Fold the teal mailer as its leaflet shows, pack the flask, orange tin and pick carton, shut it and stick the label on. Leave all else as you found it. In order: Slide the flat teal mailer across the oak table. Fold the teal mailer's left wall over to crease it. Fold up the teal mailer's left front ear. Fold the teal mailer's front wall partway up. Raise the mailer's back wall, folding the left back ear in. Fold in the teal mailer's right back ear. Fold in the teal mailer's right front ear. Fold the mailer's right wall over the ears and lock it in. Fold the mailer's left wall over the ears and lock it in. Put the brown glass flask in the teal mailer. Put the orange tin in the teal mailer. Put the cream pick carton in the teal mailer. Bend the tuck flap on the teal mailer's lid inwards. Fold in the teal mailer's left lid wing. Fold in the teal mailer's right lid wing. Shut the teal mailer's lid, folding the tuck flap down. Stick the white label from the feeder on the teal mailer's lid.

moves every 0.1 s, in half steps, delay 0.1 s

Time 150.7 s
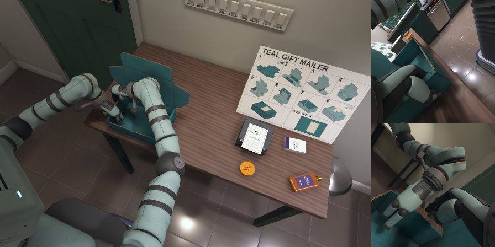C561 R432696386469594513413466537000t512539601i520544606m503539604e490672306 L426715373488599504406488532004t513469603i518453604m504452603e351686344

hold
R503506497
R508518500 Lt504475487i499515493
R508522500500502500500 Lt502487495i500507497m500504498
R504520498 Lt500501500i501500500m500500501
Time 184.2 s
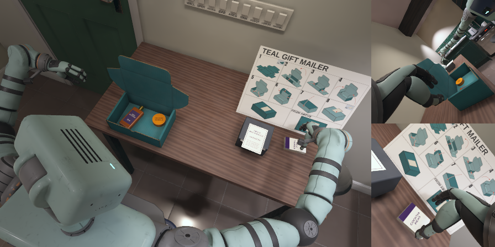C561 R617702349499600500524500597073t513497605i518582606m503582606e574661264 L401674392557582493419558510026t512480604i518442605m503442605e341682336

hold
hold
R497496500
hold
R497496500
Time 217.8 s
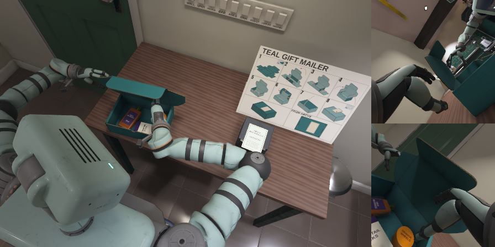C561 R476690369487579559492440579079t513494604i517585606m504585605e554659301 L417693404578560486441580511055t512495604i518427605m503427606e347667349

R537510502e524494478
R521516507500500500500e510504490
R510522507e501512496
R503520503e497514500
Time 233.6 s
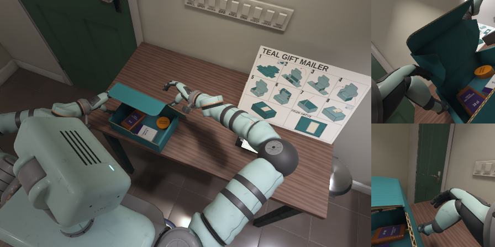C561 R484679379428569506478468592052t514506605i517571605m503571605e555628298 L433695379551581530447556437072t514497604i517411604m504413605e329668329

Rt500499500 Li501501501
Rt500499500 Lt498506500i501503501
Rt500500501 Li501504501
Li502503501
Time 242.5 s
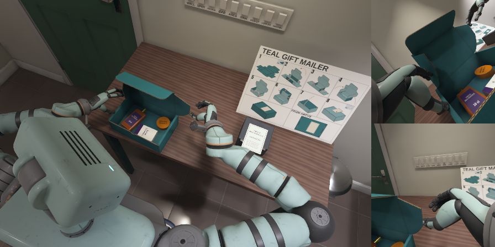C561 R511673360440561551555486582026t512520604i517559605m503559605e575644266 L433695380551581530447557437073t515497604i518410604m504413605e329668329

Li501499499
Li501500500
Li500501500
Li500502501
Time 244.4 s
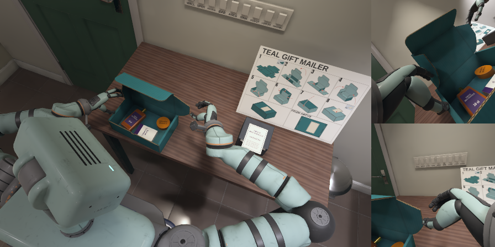C561 R512673360440562551555486582026t512520604i517559605m503559605e576643264 L433695380551581530447557437071t515497604i518414605m504413605e329668329

R515492490525474480500
R506494497550450459500 Li500502500
R503498500562438449500
R500500500564436448500 Li500502500
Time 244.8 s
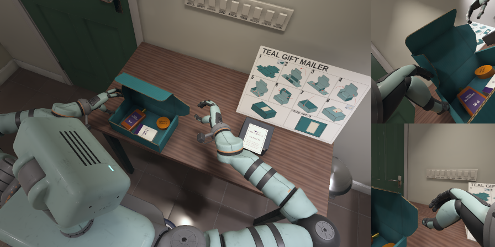C561 R514672359440561551520449584026t513520604i517559605m503559605e577648257 L433695380551581530447557437070t515497604i517416605m504413605e329668329

R500502500562436449500 Li500502501
R501502499562436449500 Li500504501
R503502500562438449500
R503500500564436448500 Li501503501
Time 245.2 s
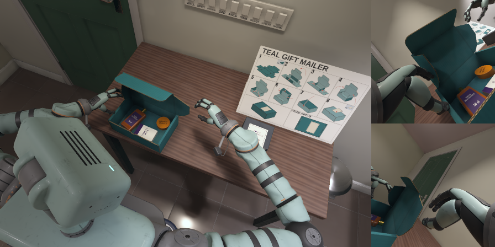C561 R514672358440562551466423553026t513520604i517559605m503559605e576662257 L433695380550581530447557437068t514497604i517419606m504413605e329668329

R500498500562436446500 Li501502501
R499498499561436448500
R499498499560436449500
R499498499561436448500
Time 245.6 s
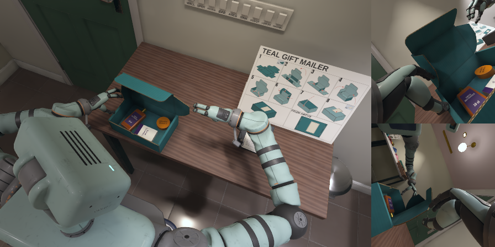C561 R514673358440561551423439482026t513520604i517559605m503559605e571666272 L433695380550581530447557437067t514497604i518422607m504413605e329668329

R499498499561436448500 Li500499499
R500496500561436448500
R500496500561436448500 Li500498499
R501498499558440451500 Li500498500
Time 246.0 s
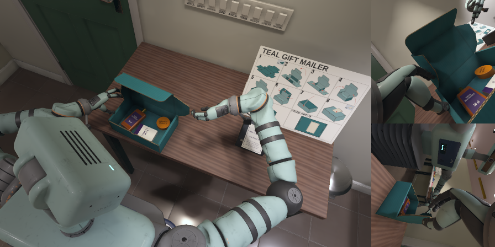C561 R514673358439561551431493428026t513520604i517559605m503559605e567656285 L433695380550581530447557437067t514497604i518421606m504413605e329668329

R500498497535464469500
R501498499511488488500 Li500499500
hold
hold
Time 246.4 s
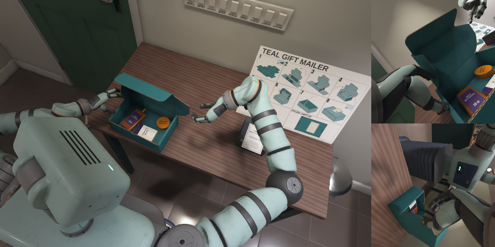C561 R514672358440561551445514418026t513520604i517559605m503559605e566651287 L433695380550581530447557437068t515497604i517421606m504413605e328668329

R500498500
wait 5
Li500501500
hold
hold
hold
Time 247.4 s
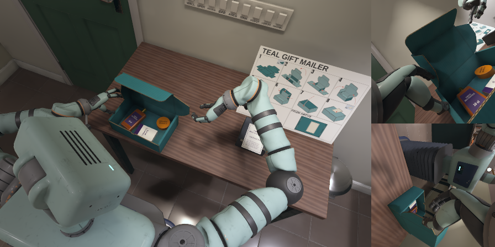C561 R514672358440562551444514418026t513520604i517559605m503559605e566651287 L433695380551581530447557437067t515497604i517421606m504413605e328668329

hold
R479508510496504502500t500501500i500499500m500499500
R458518521494510503500t500504500i500498500
R457522522494508503500t501515496i500491498m500495499
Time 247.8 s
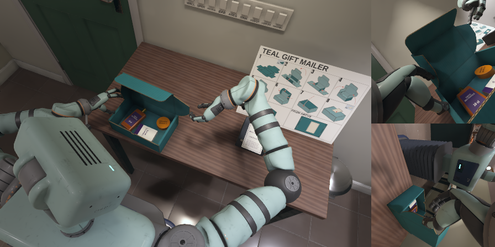C561 R509675361441562551442511420024t513521604i517558605m503558605e565653290 L433695380550581530447557437067t514497604i517422606m504413605e328668329

R465520519496506502500t500504500i500496500m500496500 Li501501500
R475516518t500502500i500497500m500496500
R482514513t500502500i500498500m500499500e488500513 Li501501501
R492506506t502517494i500488496m500494498e496474504
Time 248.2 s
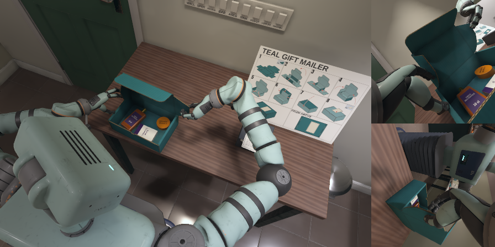C561 R503679365442563552439509421013t513527604i517552605m503554605e562656293 L433695380551581530447557437067t515497604i518423607m504413605e329668329

Rt500499501i500500501m500498501e503448500
R501500499t500503499i500498500m500498500e504438498 Li500499499
Rt499492503i500505502m500501501e499436504 Li500497499
Rm500501500e494436503 Li500496499
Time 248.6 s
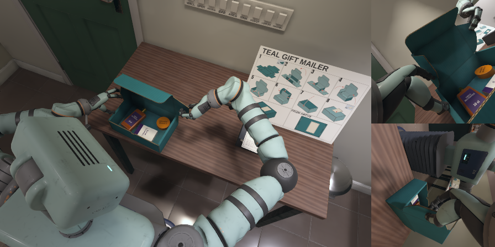C561 R502679365442563552439509421005t513532603i517549605m503551605e562647293 L433695380551581530447557437066t515497604i518423607m504413605e329668328

Re489436506
Rt500498500e485438507
Re480442509
Rt500503500i500497500m500499500e476444510
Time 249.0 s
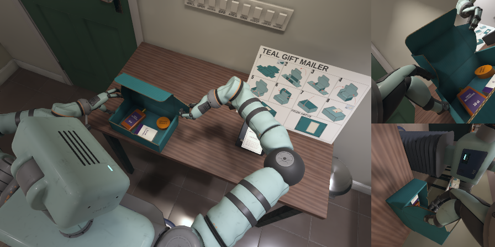C561 R502679365442563552439509421013t513527604i518552606m503552605e559630294 L433695380551581530447557437067t515497604i518421606m504413605e329668328

Rt500505500i500494500m500495500e479460510
Rt500505500i500494500
R503500500t500505500i500494500m500495500
R501502499t500501500i500494500m500495500
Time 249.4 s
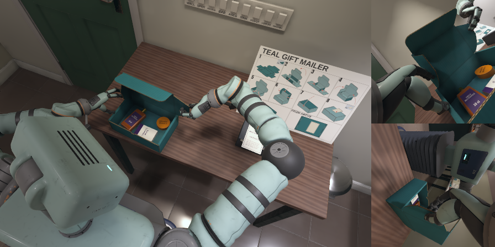C561 R502679365442563552439509421003t512531605i518546606m503547605e557624295 L433695380551581530447557437067t515497604i518420606m504413605e329668328

R500500497501512501500t500499500m500495500
R497500494500528503500t501504499i500496499m500499500
R496500493500536503500t502520492i499489495m500497497
R497498494502536504500t505533484i498483491m501493495
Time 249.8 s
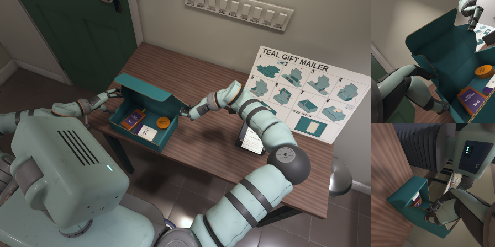C561 R502679365449562560429509430001t512530605i518542605m503545605e559624292 L433695380551581530447557437068t515497604i517420606m504413605e329668328

R497498494502536504500t506536479i498479488m501490494
R497498494503538503500t506534480m501488494
R496500493503538503500
R496500493503536503500i498478487
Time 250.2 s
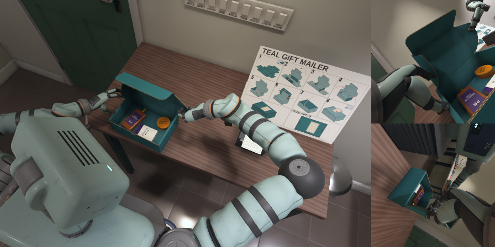C561 R501679364468560574411507455000t512534604i518543605m507546605e564621283 L433695380551581530447557437067t515496604i517420606m504413605e329668328

R493500493503538503500m497488493
R490500490503538503500
R488500489504538504500 Li500501500
R487500490506538503500
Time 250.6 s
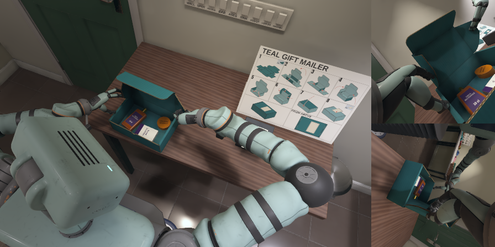C561 R499680362488558581402505481000t511534604i517543605m506546605e565619280 L433695380551581530447557437066t516495604i517420606m504413605e329669328

R483500489507538501500
R480502489507538501500 Li500499500
R477502489508538500500 Li500498500
R473502491511538500500t509533481m499487493
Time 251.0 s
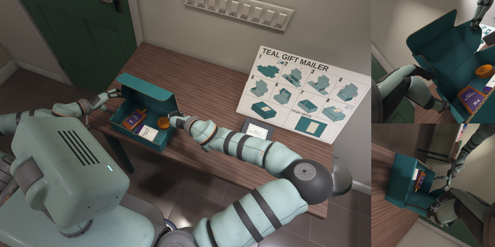C561 R495680360507555583400504506000t511534604i517543605m505546605e563617281 L433695380551581530447557437065t517495604i517421606m504413605e329669328

R470502494511536500500
R469500498508536500500
R468498505506538503500t508533480i498479488m502489494
R465496514504538504500
